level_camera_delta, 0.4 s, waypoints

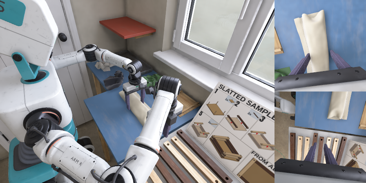R 96 553 383, 0 100 0, 85 0 53, 32. L -16 659 683, 0 100 0, -85 0 -52, 87. Base. Camera 1452, 0 63 77, 100 1 0

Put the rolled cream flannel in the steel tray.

R500500500 L500510500500500500500 B500500500
